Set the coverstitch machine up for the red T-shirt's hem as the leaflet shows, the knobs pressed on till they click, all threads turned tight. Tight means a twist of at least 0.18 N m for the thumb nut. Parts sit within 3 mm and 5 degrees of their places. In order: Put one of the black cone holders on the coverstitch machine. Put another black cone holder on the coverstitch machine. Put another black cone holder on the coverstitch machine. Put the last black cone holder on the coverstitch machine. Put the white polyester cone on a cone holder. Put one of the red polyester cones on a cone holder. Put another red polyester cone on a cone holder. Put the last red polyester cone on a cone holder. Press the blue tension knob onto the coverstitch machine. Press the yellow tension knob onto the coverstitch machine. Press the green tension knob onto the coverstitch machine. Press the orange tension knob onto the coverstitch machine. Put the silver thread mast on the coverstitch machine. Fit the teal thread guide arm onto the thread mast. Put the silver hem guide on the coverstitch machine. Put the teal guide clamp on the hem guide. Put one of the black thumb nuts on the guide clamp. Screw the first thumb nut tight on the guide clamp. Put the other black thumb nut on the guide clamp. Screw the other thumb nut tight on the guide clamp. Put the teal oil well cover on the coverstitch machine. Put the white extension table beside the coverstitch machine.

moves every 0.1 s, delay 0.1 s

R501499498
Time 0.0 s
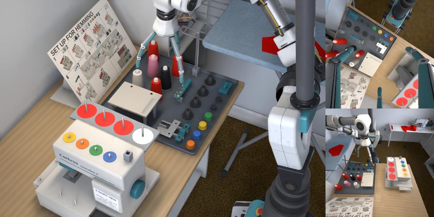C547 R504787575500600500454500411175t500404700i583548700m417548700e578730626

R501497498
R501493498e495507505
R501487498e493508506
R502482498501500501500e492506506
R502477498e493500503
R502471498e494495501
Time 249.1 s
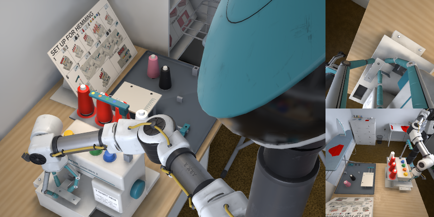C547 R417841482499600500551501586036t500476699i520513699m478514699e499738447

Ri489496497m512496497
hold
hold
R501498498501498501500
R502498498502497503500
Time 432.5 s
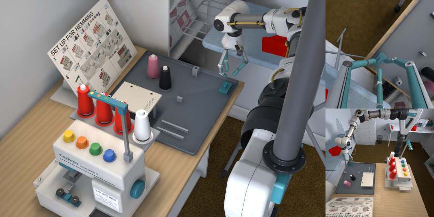C547 R568845626500600500407500536027t500479700i517510700m483510699e606731550

R497525510500514500500
R498523507
R499515503
R500507500501501500500
hold
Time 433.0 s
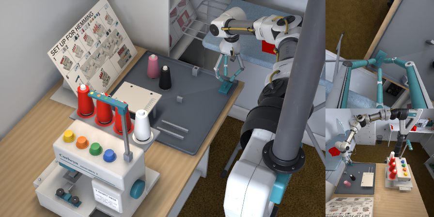C547 R567854629500600500412500548027t500479700i517510700m483510699e598738551

hold
R500498498
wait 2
R499508498
R499518498t500503500i498498500m501499500
R498526498t500505500i496497500m503498500
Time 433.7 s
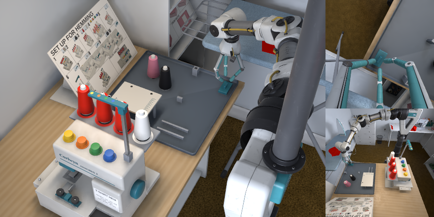C547 R567855629500600500412500548027t500480700i517510700m483510699e596740551

R499526498t500505500i496497500
R500518498t500505500i495498500m503498500
R500509497500500500500t500505500i495498500m503498500
Rt500505500i495498500m503498501
Rt500500499i500499500m503498501
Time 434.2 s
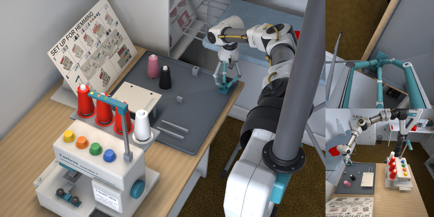C547 R566864630500600500412500548014t500487700i510507700m488508700e591746551

Rm504497500
Rm506496499
Rt500499500m506496499
hold
R501494498m505496500
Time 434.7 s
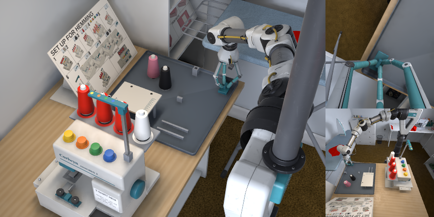C547 R566864630500600500412500548012t500484699i511506700m493505700e591746551

R501488498t500503499i496498498m503497498
R501480498t500509497i489494496m509494496
R500472498t500514495i484491493m514491492
R500470497t500514495i486491494m515489492
R501472498m515489492
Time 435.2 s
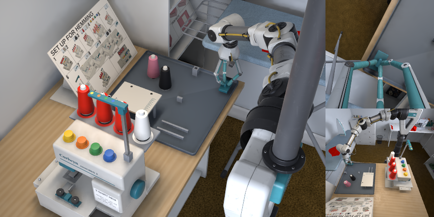C547 R566857630500600500412500548005t500486698i505504698m496504699e595742551

R501480497i488492495
R500488498
Rm514488493
R500496498
hold
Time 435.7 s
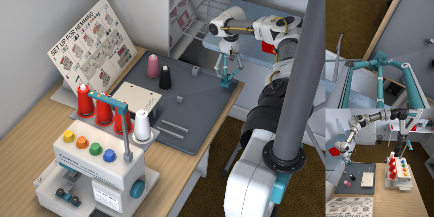C547 R566853630500600500412500548004t500486698i505504698m497504699e597739551

hold
hold
hold
B499506500
B497516500
B495528500
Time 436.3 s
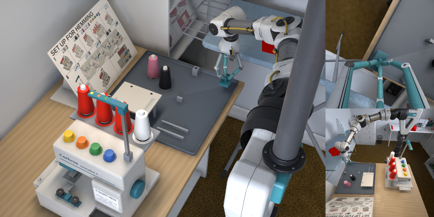C547 R566854629500600499412500548004t500486698i505504698m496504699e597738549

B493539499
B491550499
R499493493 B489558499
Ri489491495m513487493 B488563500
R500496495 B488566500
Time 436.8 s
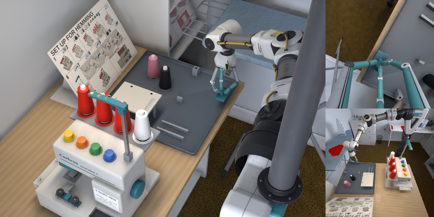C547 R559852602500600500412500548004t500486698i505504698m496504699e592737523

B487568499
B487567499
B488565499
B489561500
B490555500
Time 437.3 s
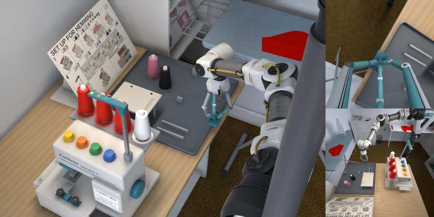C547 R549852569500600500412500548004t500486698i505504698m496504699e580738490

R501500500 B491547500
B493537499
B495526499
R502501502 B497514500
hold
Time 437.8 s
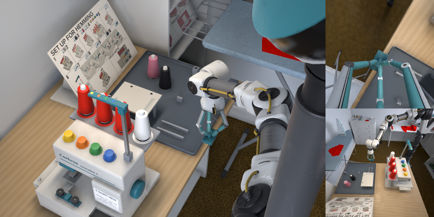C547 R544852551500600500412500548004t500486698i505504698m496504699e573740474

Rm513486493
hold
hold
hold
hold
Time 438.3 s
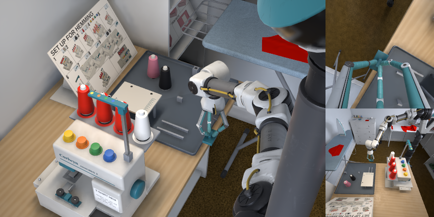C547 R544853553500600499412500548004t500485699i505503698m496503699e574739474

hold
hold
hold
hold
R500486497500501500500
R500473496500502500500
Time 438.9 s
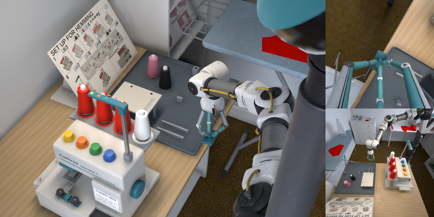C547 R544853552500600500412500548004t500485699i505503698m496503699e575738473

R500454494501506500500
R499441491502509500500i490492496m512486493
R497432484502513500500
R494430476502514501500
R490435465501516501500
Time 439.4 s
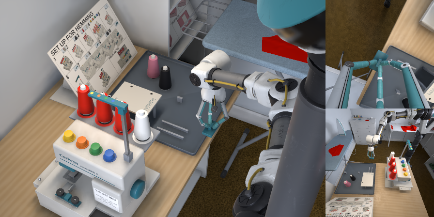C547 R543834550500600502418499557004t500485699i505503698m496503699e587725471

R486443454501516501500
R481456444501517500500
R477469436501517500500
R472480432501518501500
R469487431501519501500e515487490
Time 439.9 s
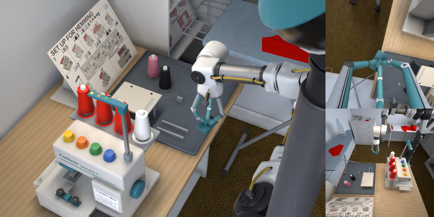C547 R535814528500600505435497576004t500485699i505503698m496503699e600712465

R466491432501520502500e509494494
R463492434502520502500e505500497
R460490436502520502500
R458487438502520502500
R455483440502520502500t499513496i491492496
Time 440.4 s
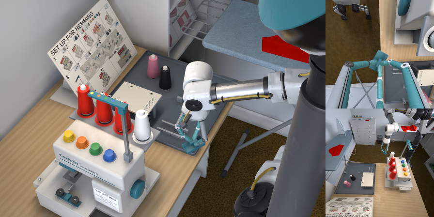C547 R522811505500600508455493589004t500485699i505503698m496503699e602711463

R453480442501520502500
R452478445501521502500
R450477447502521502500
R449476449502521502500
R447476451502520502500
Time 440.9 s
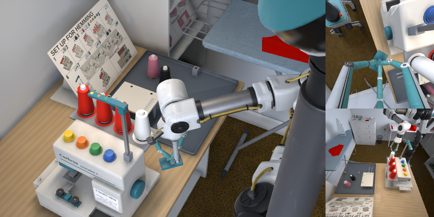C547 R501803481500599511485489598004t500485699i505503698m496503699e591719469

R445477453502520503500
R443480454502520503500
R441484456502519503500e431534513
R439491459502519502500e426533509
R439505464502518502500t499514496i492493496
